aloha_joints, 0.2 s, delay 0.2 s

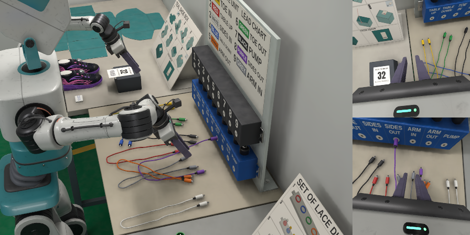R joints 108 30 -121 111 -117 63 -84, 534 -132 930, 50 -4 -86, -8 -100 0, 26. L joints 57 83 -47 126 73 -78 41, 464 361 1021, 50 -1 -86, -2 -100 1, 27. Torso joints 381. Base. Camera 144 -1413 2047, 22 78 -58, 96 -28 -2
[0.995, 1.444, -0.817, 2.200, 1.281, -1.355, 0.723, 0.21, 1.881, 0.519, -2.113, 1.944, -2.035, 1.103, -1.468, 0.20, 0.381, 0.000, 0.000, 0.000]

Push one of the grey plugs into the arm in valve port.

[0.995, 1.444, -0.817, 2.201, 1.280, -1.357, 0.725, 0.21, 1.828, 0.535, -2.146, 1.955, -2.112, 1.089, -1.420, 0.20, 0.381, 0.000, 0.000, 0.000]
